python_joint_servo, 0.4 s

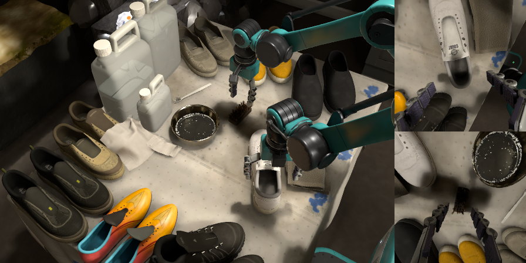R joints 9 53 128 0 90 -91, 662 -276 104, 0 0 -100, 99 -13 0, 56. L joints -27 29 148 0 90 -32, 431 -28 126, 0 0 -100, -86 -51 0, 116. Torso joints 124. Camera 260 542 1033, 37 -51 -78, -83 -55 -4
right.servo_j([0.154, 0.918, 2.243, 0.000, 1.569, -1.596])
right.gripper.move(0.056)
left.servo_j([-0.479, 0.511, 2.577, -0.005, 1.567, -0.559])
left.gripper.move(0.116)
torso.move(0.124)

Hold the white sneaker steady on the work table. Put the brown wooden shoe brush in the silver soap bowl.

right.servo_j([0.155, 0.968, 2.278, 0.001, 1.571, -1.620])
left.servo_j([-0.473, 0.571, 2.638, 0.003, 1.565, -0.574])
